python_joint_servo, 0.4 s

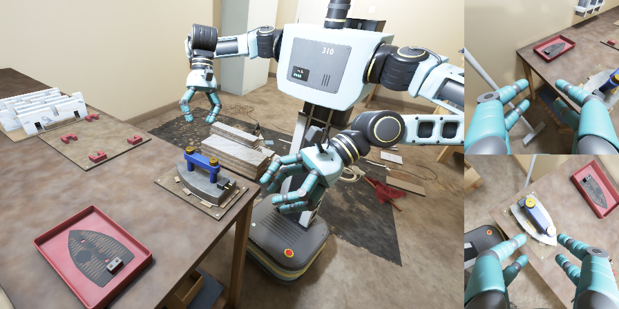R joints 72 52 -62 116 78 -83 85, 493 -133 196, 31 28 -91, 88 -45 16, 45, tips 19 -30 131, 19 31 131, -19 30 131, -19 -30 131. L joints 71 73 -79 120 -124 36 -58, 563 200 179, 72 -40 -57, -48 -88 0, 39, tips 19 28 131, 19 -28 131, -19 -28 131, -19 28 131. Torso joints 698. Base. Camera 866 359 491, -60 -57 -57, -71 70 5
right.servo_j([1.259, 0.905, -1.090, 2.025, 1.357, -1.449, 1.489])
right.gripper.move(0.045)
right.move_thumb(0.019, -0.030, 0.131)
right.move_index(0.019, 0.031, 0.131)
right.move_middle(-0.019, 0.030, 0.131)
right.move_ring(-0.019, -0.030, 0.131)
left.servo_j([1.243, 1.267, -1.375, 2.093, -2.162, 0.629, -1.015])
left.gripper.move(0.039)
left.move_thumb(0.019, 0.028, 0.131)
left.move_index(0.019, -0.028, 0.131)
left.move_middle(-0.019, -0.028, 0.131)
left.move_ring(-0.019, 0.028, 0.131)
torso.move(0.698)
base.move(0.000, 0.000, 0.000)

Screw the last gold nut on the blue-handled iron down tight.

right.servo_j([0.959, 1.507, -0.950, 2.296, 1.578, -0.772, 1.488])
left.servo_j([1.244, 1.266, -1.375, 2.091, -2.161, 0.631, -1.016])
